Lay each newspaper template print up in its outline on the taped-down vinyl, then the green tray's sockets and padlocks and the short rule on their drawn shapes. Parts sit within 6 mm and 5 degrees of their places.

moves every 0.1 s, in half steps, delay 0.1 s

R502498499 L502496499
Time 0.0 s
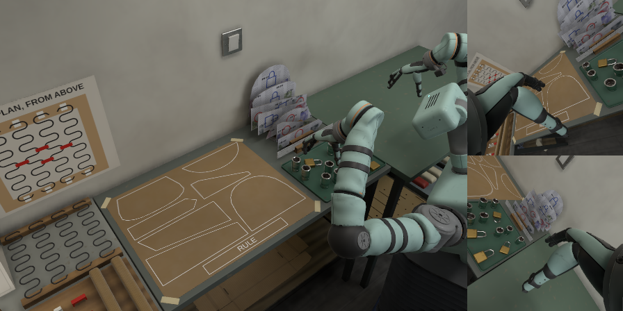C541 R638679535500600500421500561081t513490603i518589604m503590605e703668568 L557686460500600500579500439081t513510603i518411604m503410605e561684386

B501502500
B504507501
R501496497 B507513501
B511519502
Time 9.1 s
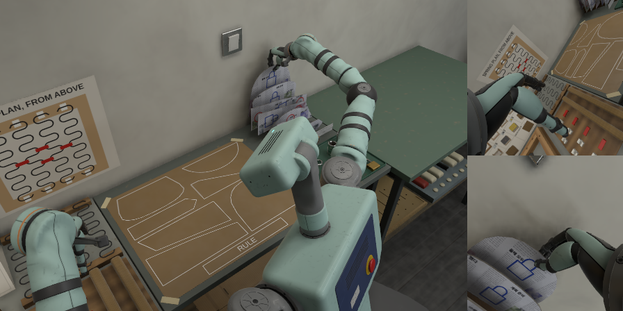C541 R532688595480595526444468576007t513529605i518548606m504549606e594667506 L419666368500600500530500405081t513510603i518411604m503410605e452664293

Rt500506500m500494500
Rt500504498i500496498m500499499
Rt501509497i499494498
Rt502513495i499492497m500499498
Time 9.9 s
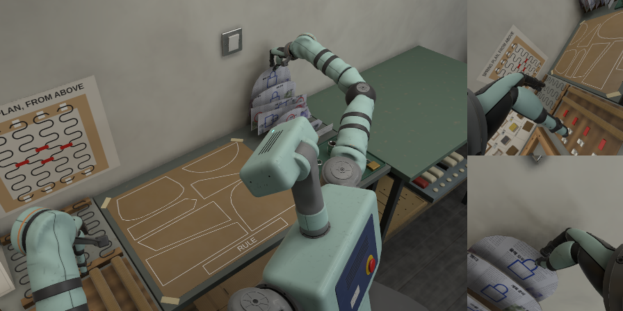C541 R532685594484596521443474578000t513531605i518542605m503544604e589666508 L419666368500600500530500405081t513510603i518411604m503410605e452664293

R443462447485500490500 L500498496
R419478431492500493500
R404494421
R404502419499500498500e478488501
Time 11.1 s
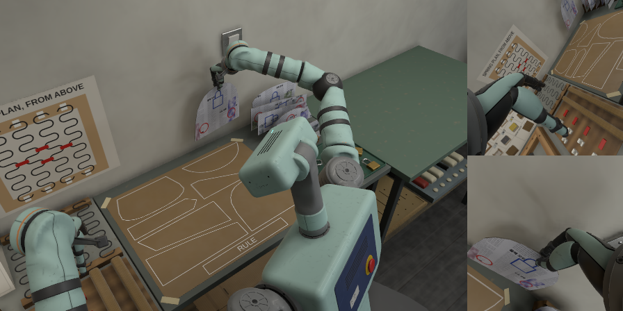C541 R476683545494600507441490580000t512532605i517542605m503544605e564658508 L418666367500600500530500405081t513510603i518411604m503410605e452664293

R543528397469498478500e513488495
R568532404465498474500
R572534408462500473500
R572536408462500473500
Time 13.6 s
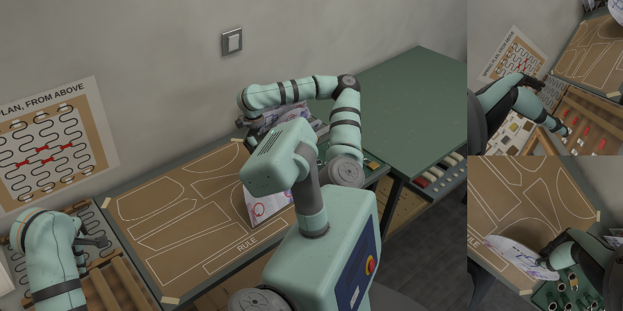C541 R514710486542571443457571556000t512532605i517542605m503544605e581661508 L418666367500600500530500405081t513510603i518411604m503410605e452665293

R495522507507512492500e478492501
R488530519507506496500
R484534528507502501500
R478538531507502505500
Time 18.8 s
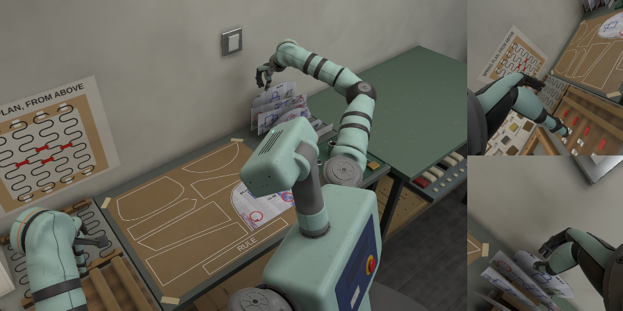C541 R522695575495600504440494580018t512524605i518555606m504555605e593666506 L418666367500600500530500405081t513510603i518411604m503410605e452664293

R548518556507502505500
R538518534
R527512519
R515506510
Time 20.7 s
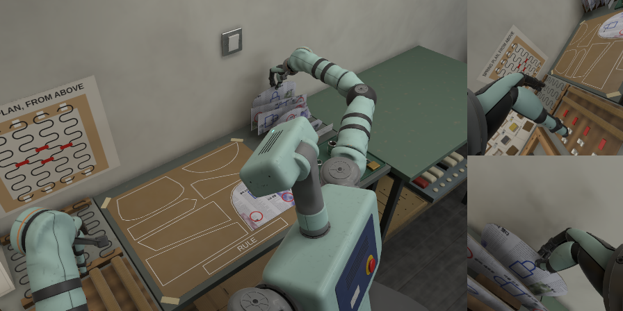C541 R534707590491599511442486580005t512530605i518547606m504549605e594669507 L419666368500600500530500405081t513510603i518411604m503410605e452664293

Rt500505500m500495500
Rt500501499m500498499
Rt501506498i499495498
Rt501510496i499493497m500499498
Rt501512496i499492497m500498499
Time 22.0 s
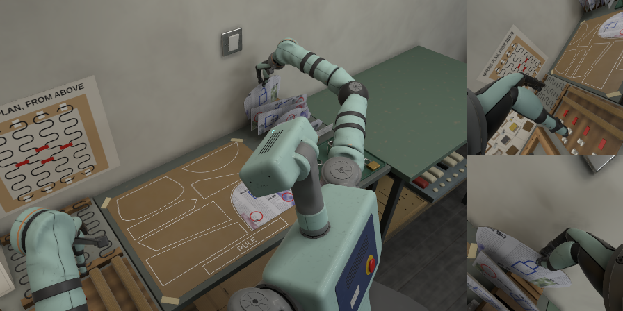C541 R515697577496600505433494574000t511533604i517542606m504545605e586667509 L418666367500600500530500405081t513510603i518411604m503410605e452664293

R402486425497482499500e457488506
R407490417496476498500
R415492408495466496500t503511496i500493497m500497498
R430498402492454491500
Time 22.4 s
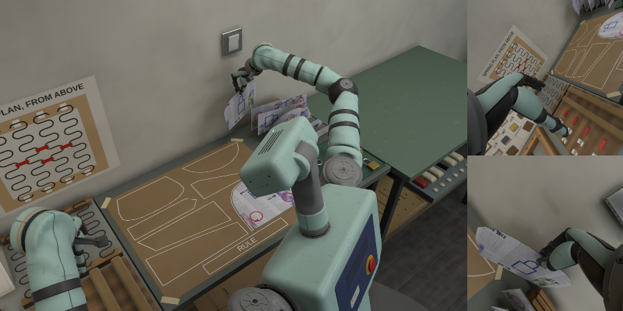C541 R496695561497600503422496563000t511533604i517542606m504545605e580665509 L418666367500600500530500405081t513510603i518411604m503410605e452664293

R447502394492442486500
R465504393492436482500i500496499
R478508397493434479500
R482510400494434478500e461494499
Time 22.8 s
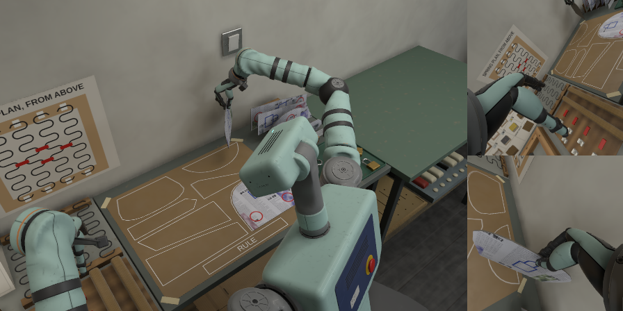C541 R485697536512599499402512517000t511532605i518541605m504545604e571665510 L418666367500600500530500405081t513510603i518411604m503410605e452664292

R482510400497434479500e455492498
R480510401500432479500
R475512404502432478500
R467514413505434481500
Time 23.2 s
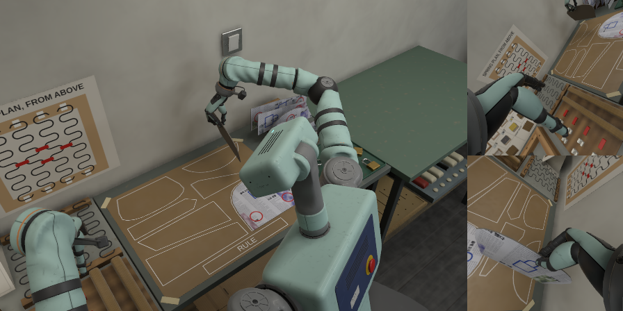C541 R481699517524597508407526474000t512532604i518542605m503545604e565663510 L418666367500600500530500405081t513510603i518411604m503410605e452664292

R458518422508434482500
R450520432511432482500
R442522439513434486500
R434524448513434490500
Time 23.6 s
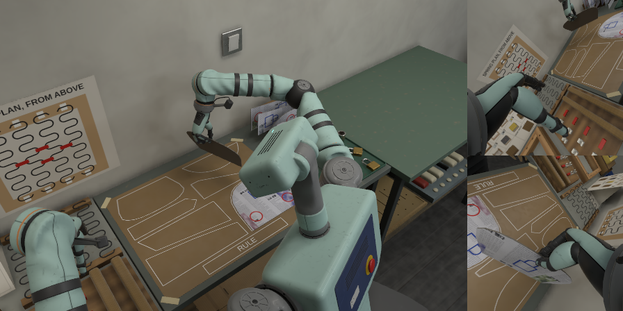C541 R469705500528591532440542432000t512532604i518542605m504545604e541665506 L418666367500600500530500405081t513510603i518411604m503410605e452664292

R427526456514434492500e398518454
R424528460517434493500e397518444
R424528463518432495500
R425528465518432499500
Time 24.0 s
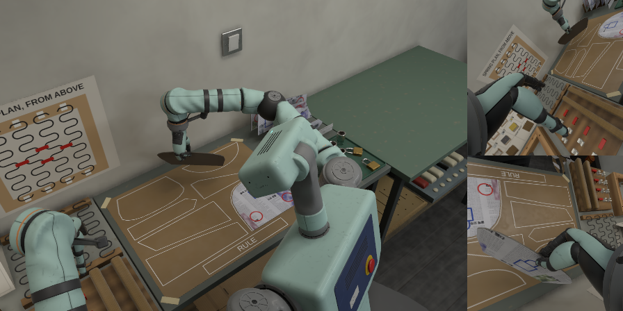C541 R451711491511584552484554417000t512532604i518542605m504545604e520669494 L418666367500600500530500405081t513510603i518411604m503410605e452664292

R426528466519434501500
R427528468519434505500
R428528467517434506500
R435524470516440507500
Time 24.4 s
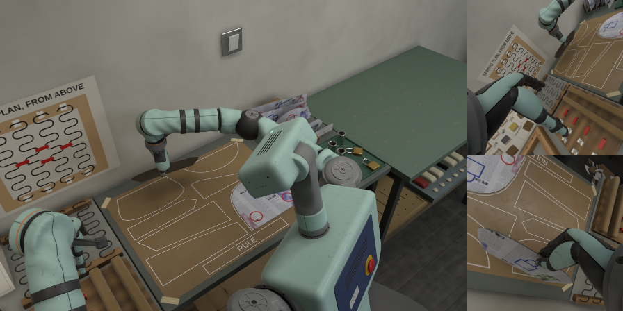C541 R433718484480577561524564427000t512532604i518542605m504545604e505676480 L418666367500600500530500405081t513510603i518411604m503410605e452664292

R445522476514448508500
R462524485511462507500
R477526492507476508500
R490522499503488505500
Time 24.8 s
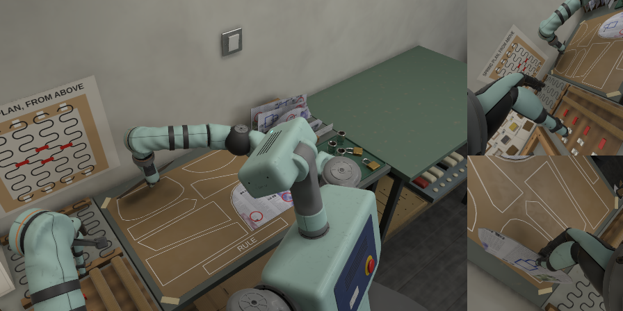C541 R423723480461572557541569441000t512532604i518542605m504545604e500680473 L418666367500600500530500405081t513510603i518411604m503410605e452664292

R498514501
R503506501
R504500500501500502500
hold
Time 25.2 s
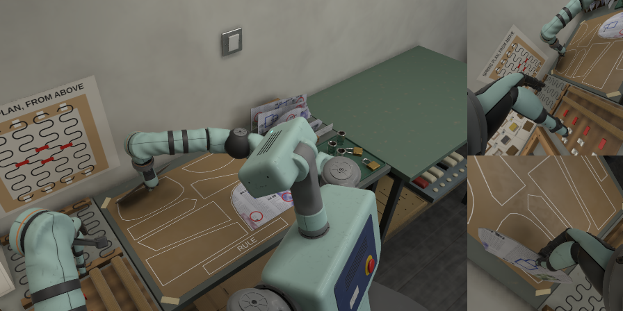C541 R421726480458571557542571443000t512532604i518542605m504545604e500683473 L418666367500600500530500405081t513510603i518411604m503410605e452664292

hold
hold
hold
R508498502t503513495
hold
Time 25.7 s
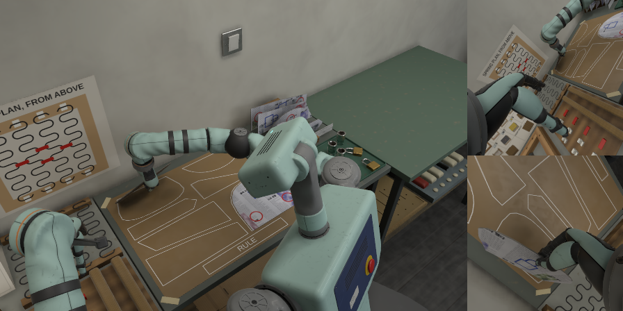C541 R422727480458571557542571443000t512532604i518542605m504545604e500683474 L418666367500600500530500405081t513510603i518411604m503410605e452664292

R508496502
hold
R504496500
hold
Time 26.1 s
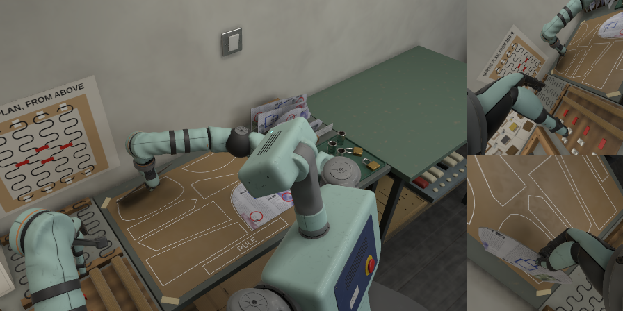C541 R422727480458571557542571443000t512533604i518542605m503545604e500683474 L418666367500600500530500405081t513510603i518411604m503410605e452664292

R504500500498506504500
R506506499494512506500
R507512501493518508500
R508516498492520509500e511506515
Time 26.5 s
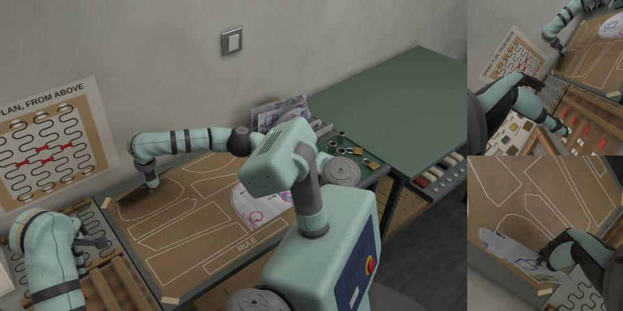C541 R422728480459571558536570439000t512533604i518542605m503545604e501684475 L418666367500600500530500405081t513510603i518411604m503410605e452664292

R515524489489514504500
R520530479489506497500
R521538477490500494500
R520542479489500493500
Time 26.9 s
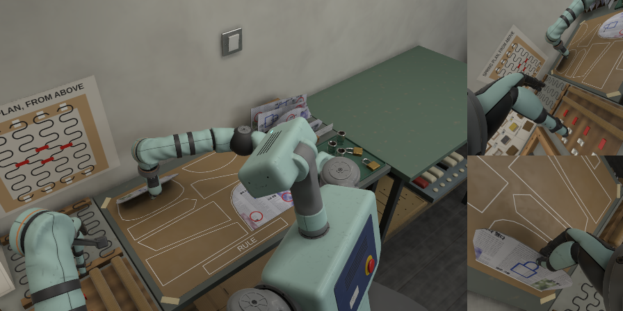C541 R425735477463574556529566431000t512533604i518543606m503546605e503686479 L418666367500600500530500405081t513510603i518411604m503410605e452664292

R516540484489500493500
R512536489490500494500
R509528492493500495500t504512496i499491497
R507516496495500496500
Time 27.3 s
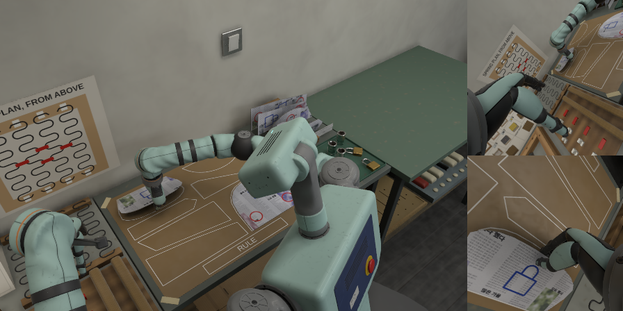C541 R428744473467580550532559426002t512532604i518547607m503546605e503692480 L418666367500600500530500405081t513510603i518411604m503410605e452664293

hold
R504500500
hold
hold
Rt504511496i499490496
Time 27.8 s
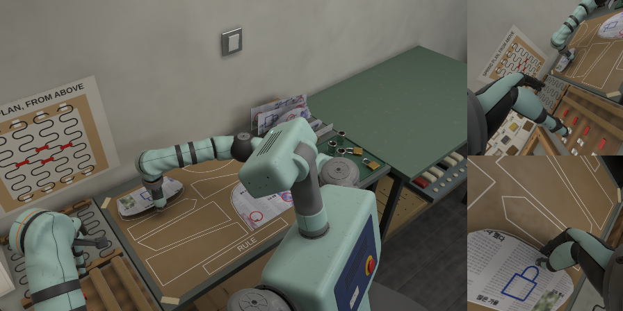C541 R428746473468581550533559426003t512532604i519547607m503546605e503693480 L418666367500600500530500405081t513510603i518411604m503410605e452664293

Rt502505499i499495499m500498499
Rt500499500i499500500m500501500
Ri500501500
Rt500499500i500502501m500502500
Rt500499500i500503501m500502500
Rt501497499i500505500m500504499
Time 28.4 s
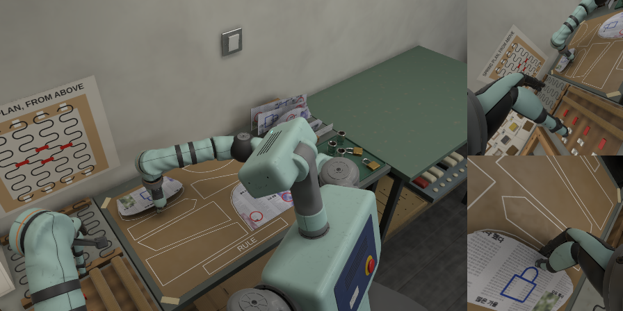C541 R428746473468581549533558426006t511529605i518548607m503548606e503693480 L418666367500600500530500405081t513510603i518411604m503410605e452664293

Rt501494500i500508499m500506500
Rt501496500m500505500
Rt501499500i500505499m500502500
Ri500499499
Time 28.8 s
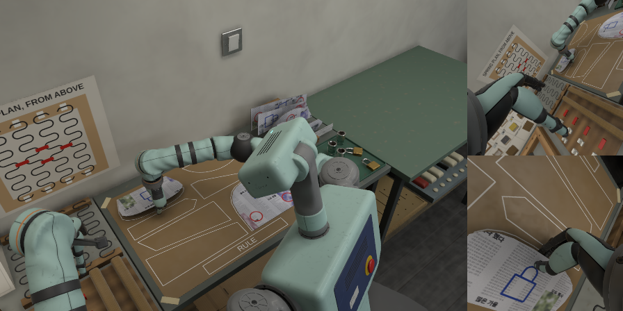C541 R428746473468581549533558426016t512525604i518554607m503554606e503693480 L418666367500600500530500405081t513510603i518411604m503410605e452664293

hold
Ri500497499
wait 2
R508488491495500498500t500498500i500502500m500501500
R511476480491500496500
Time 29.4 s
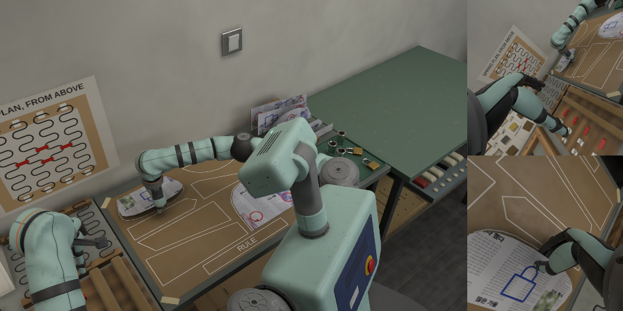C541 R428746473468581549533558426015t513526604i518553606m503555605e503693480 L418666367500600500530500405081t513510603i518411604m503410605e452664293

R516452479490500494500
R523428487488506495500m500499500
R543426524488528495500m500499500
R568436563490552494500e552458563
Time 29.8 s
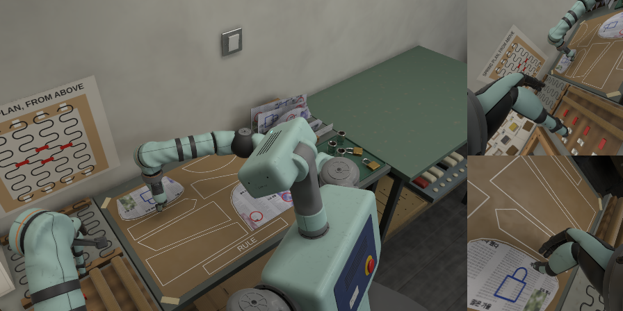C541 R431736469472586543533551421018t512524604i518555606m503555605e504688481 L418666367500600500530500405081t513510603i518411604m503410605e452664293

R580442584487562494500e568458572
R583446589485566494500
R582448587486566496500
R583448586486566496500
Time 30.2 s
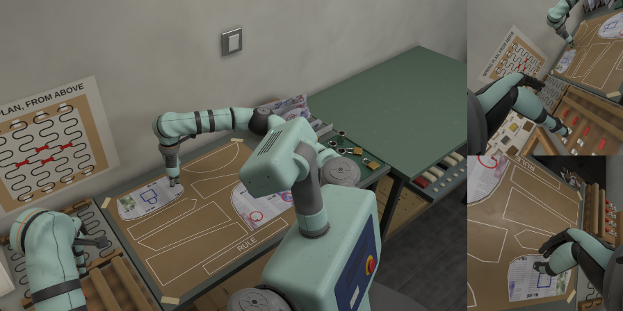C541 R449722487496591542492542409018t512524604i518555606m503554605e525677500 L418666367500600500530500405081t513510603i518411604m503410605e452664292

R584448588485566497500
R585448590486566499500
R585450590488566502500
R584452591489568504500e591476522
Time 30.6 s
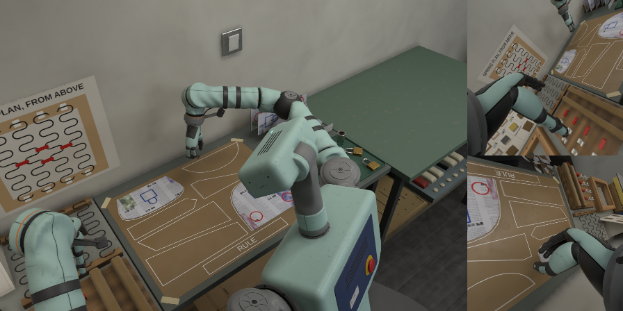C541 R468711506515595529448532421018t512524604i518555606m503554605e546672510 L418666367500600500530500405081t513510603i518411604m503410605e452664292

R584458591487570505500e590480513
R581466590489570509500e586486509
R578476589493568508500
R576482586496568509500
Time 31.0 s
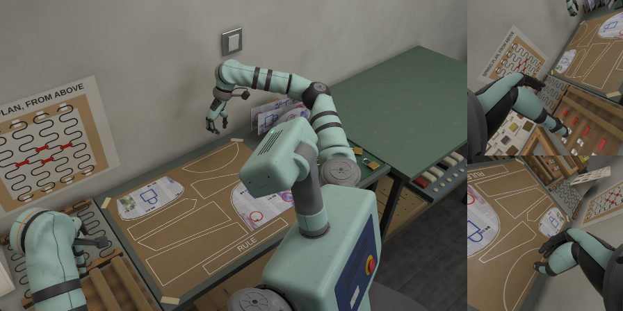C541 R486703525520597511413522456018t512524604i518555606m503554605e568668512 L418666367500600500530500405081t513510603i518411604m503410605e452664292

R572490583497570511500
R570494582498570513500
R569498581500570512500
R568498579503568510500
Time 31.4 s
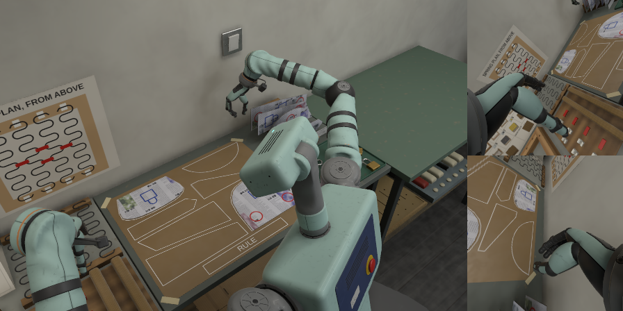C541 R500702542515599499401515501018t512524604i518555606m503554605e580668510 L418666367500600500530500405081t513510603i518411604m503410605e452664292

R567500577506568510500
R565500578506570510500
R569504581507568508500
R573508580508564507500
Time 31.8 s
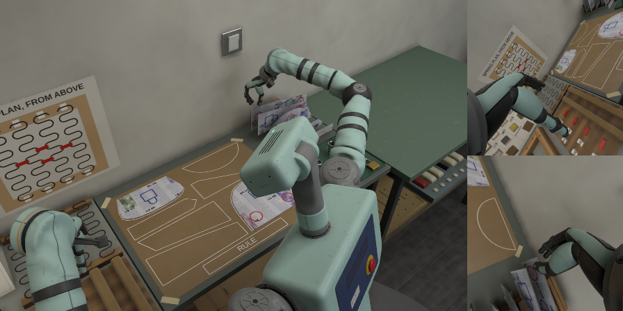C541 R516703562504600496418506558018t512524604i518555606m503554605e593668507 L419666367500600500530500405081t513510603i518411604m503410605e452664292

R573518571507548505500
R569526560505528504500
R556526546503514501500
R543522531
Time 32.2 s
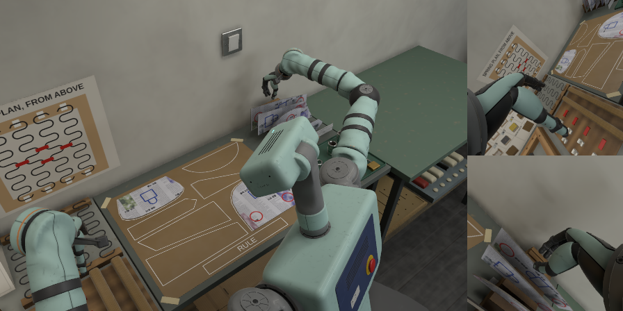C541 R530707576500600499439501579018t512524604i518555606m503554605e596668506 L419666367500600500530500405081t513510603i518411604m503410605e452664292

R526514517
R514506508
R505500502
hold
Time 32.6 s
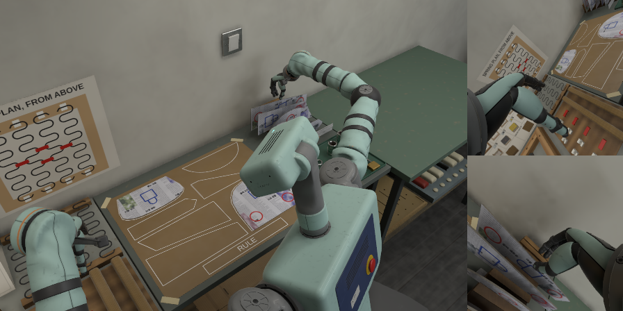C541 R536711581500600499441501581018t512524604i518555606m503554605e597669505 L419666368500600500530500405081t513510603i518411604m503410605e452664292

hold
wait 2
R498496497
R497496495
hold
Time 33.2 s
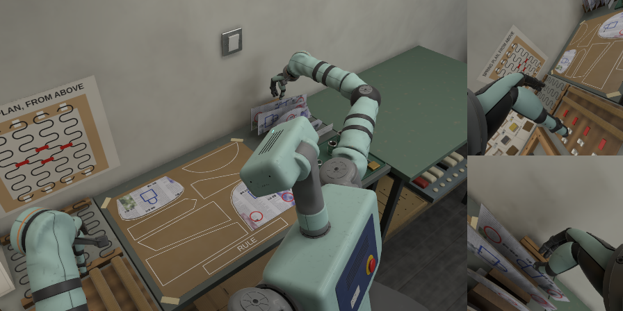C541 R536711581500600499441501581018t512524604i518555606m503554605e597669505 L419666367500600500530500405081t513510603i518411604m503410605e452664292

hold
R502500499i500498500m500499500
R501516497t500504500i500494500m500495500
R501532497m500495500
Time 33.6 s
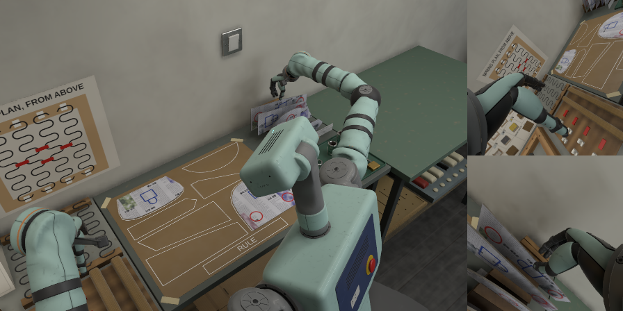C541 R536713581500600499441501581016t513525604i518553606m503553605e597669505 L419666367500600500530500405081t513510603i518411604m503410605e452664292

R502532499i500494500m500495500
R501524497t500504501i500494500m500495500
R502512496i500493500m500495500
Rt500505500m500494500
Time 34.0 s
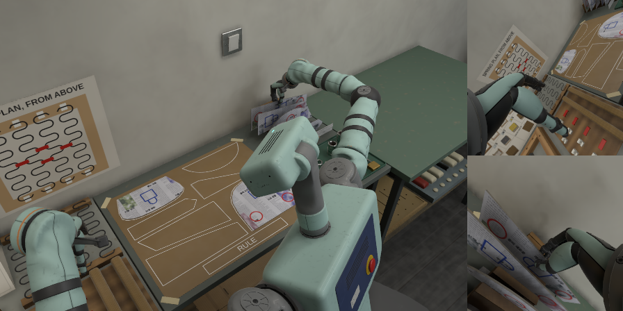C541 R536719581500600499441501581006t513529605i518546606m503547606e597670506 L419666368500600500530500405081t513510603i518411604m503410605e452664292

Rt500507499
Rt500505499m500499499
Rt500506498i499495498m500499498
Rt501509497i499492497m500497498
R499492498t501511496i499491496m501496498
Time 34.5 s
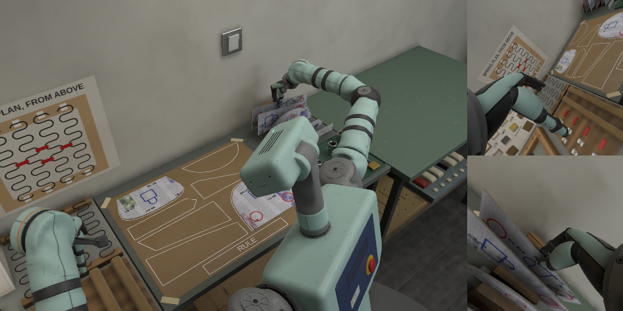C541 R536719581500600499441501581000t513532605i518543606m503544605e597670506 L419666368500600500530500405081t513510603i518411604m503410605e452664292

R499470498
R493450492t501512496
R459454468
R423468445
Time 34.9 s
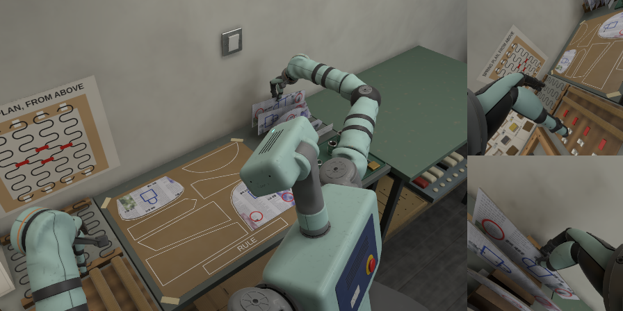C541 R534713580500600499441500581000t512532605i519542605m504544605e597669505 L419666368500600500530500405081t513510603i518411604m503410605e452664292

R402482433
R392492428e458500515
R391496426e447498516
R393494425
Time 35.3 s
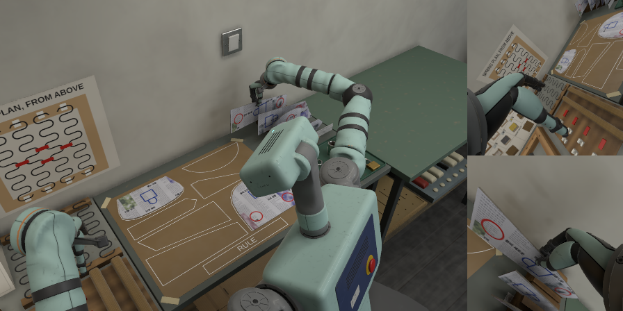C541 R512710565500600500441500581000t512532605i519542605m504544605e591669508 L418666368500600500530500405081t513510603i518411604m503410605e452664293

R394496427
R394496427
R393496425
R396496421
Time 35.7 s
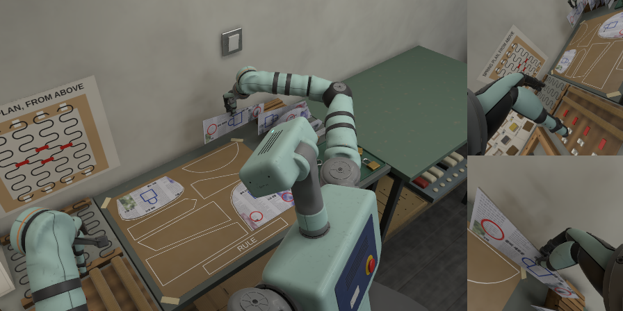C541 R484710547500600500441501581000t512532605i519542605m504544605e572669512 L418666367500600500530500405081t513510603i518411604m503410605e452664293

R407500413497498499500e413492496
R420500403494498497500
R442504390489500493500
R466508379484500488500t502512496i498492497
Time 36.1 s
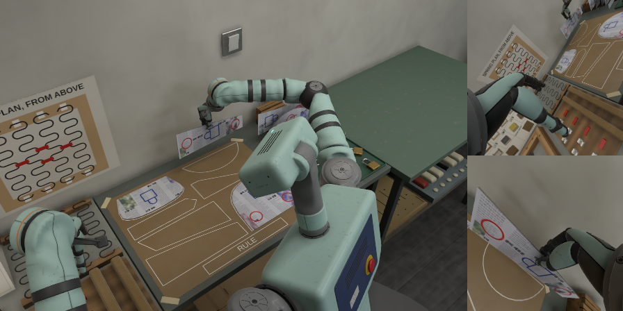C541 R468711529503600496440505580000t512532605i519542605m504544605e558668511 L418666367500600500530500405081t513510603i518411604m503410605e452664293

R486512374480500486500
R500514374478500485500
R502516374477500483500
R502518374477500483500
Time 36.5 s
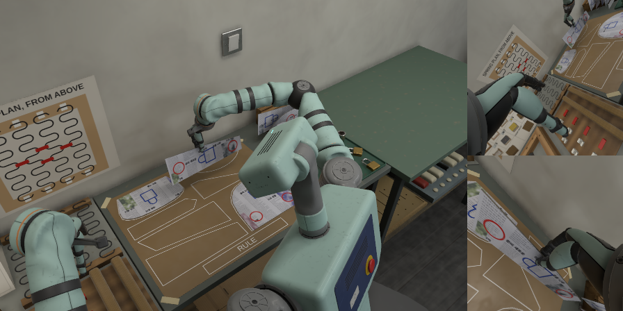C541 R465714500513597482442522578000t513533605i517543606m504544605e548665508 L418666367500600500530500405081t513510603i518411604m503410605e452664292

R500520374475500484500
R498522375474500483500
R496526376474500483500
R492528376475500484500
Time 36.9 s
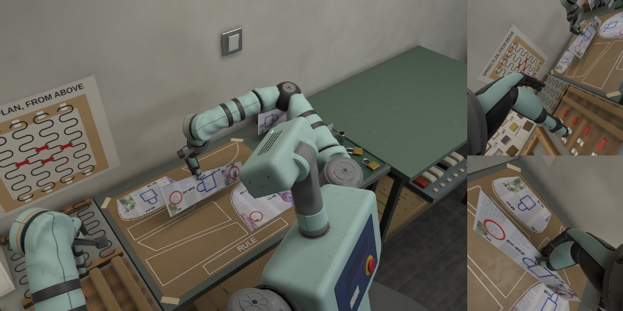C541 R464720468527589463447545572000t513533605i517543606m504544605e532663501 L418666367500600500530500405081t513510603i518411604m503410605e452664293

R490530377475498484500
R489530380474500483500
R490528389477500483500
R492526401479500487500
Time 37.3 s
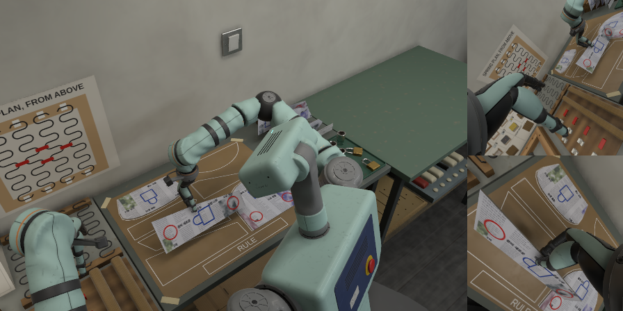C541 R462727442538577450454563563000t513533605i517543606m504544605e517666491 L418666367500600500530500405081t513510603i518411604m503410605e452664293

R495528427483500491500
R498528455489500497500
R500524479493502499500
R502518495
